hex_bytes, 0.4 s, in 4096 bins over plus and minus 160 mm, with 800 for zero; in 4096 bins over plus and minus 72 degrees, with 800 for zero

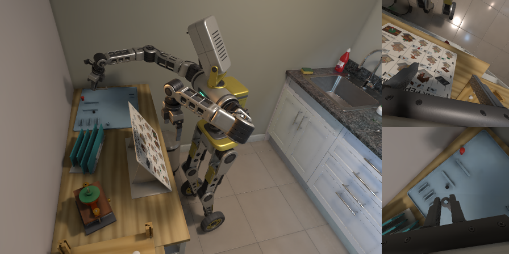R -524 832 1269, -36 93 9, 25 0 97, 20. L -24 704 785, 0 100 0, 46 0 -89, 110. Base. Camera 1047, 5 66 75, 100 -8 0

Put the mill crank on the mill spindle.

81674C7A4800800800FF5800800800800800800000800800800
